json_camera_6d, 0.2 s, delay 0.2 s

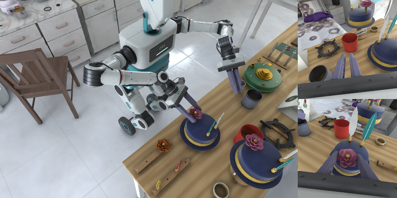R 234 77 985, 70 68 23, -50 70 -51, 65. L 456 -43 1010, 26 97 0, -95 25 -18, 15. Base. Camera 970, 0 -59 -81
{"right": {"position": [0.234, 0.077, 0.985], "rotation": [0.507, -0.239, -0.828, -0.504, 0.697, -0.510], "gripper": 0.065}, "left": {"position": [0.456, -0.043, 1.010], "rotation": [0.175, -0.046, -0.983, -0.950, 0.253, -0.181], "gripper": 0.015}, "base": [0.000, 0.000, 0.000]}

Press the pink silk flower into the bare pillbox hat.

{"right": {"position": [0.233, 0.080, 0.989], "rotation": [0.521, -0.226, -0.823, -0.504, 0.697, -0.510], "gripper": 0.059}, "left": {"position": [0.456, -0.041, 1.011], "rotation": [0.176, -0.045, -0.983, -0.950, 0.252, -0.182], "gripper": 0.015}, "base": [0.000, 0.000, 0.000]}
